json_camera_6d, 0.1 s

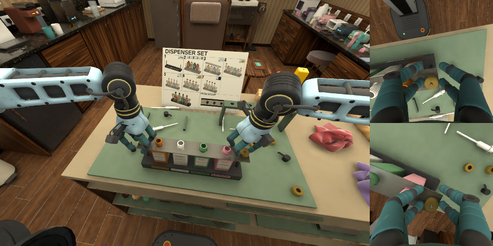R 185 75 460, -3 61 80, 96 -22 20, 29, tips 19 -22 132, 19 23 131, -19 23 131, -19 -24 131. L -149 68 465, -3 72 69, -95 -23 21, 29, tips 19 22 131, 19 -23 131, -19 -22 132, -19 23 131. Base. Camera 545, 0 -67 -74
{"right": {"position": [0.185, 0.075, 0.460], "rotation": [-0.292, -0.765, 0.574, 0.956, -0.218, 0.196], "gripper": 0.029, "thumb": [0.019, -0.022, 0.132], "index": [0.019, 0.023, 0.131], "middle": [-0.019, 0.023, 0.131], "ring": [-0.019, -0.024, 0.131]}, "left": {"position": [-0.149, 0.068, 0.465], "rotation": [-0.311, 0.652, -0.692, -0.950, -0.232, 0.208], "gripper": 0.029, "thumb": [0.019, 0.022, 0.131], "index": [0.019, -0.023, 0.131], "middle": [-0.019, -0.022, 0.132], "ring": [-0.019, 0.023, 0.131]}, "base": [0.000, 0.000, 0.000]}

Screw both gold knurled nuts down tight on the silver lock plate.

{"right": {"position": [0.189, 0.075, 0.461], "rotation": [-0.053, -0.796, 0.603, 0.999, -0.039, 0.036], "gripper": 0.020, "thumb": [0.019, -0.019, 0.131], "index": [0.019, 0.020, 0.130], "middle": [-0.019, 0.019, 0.130], "ring": [-0.019, -0.020, 0.130]}, "left": {"position": [-0.152, 0.066, 0.466], "rotation": [-0.523, 0.572, -0.632, -0.851, -0.388, 0.353], "gripper": 0.019, "thumb": [0.019, 0.019, 0.130], "index": [0.019, -0.018, 0.130], "middle": [-0.019, -0.017, 0.131], "ring": [-0.019, 0.018, 0.130]}, "base": [0.000, 0.000, 0.000]}
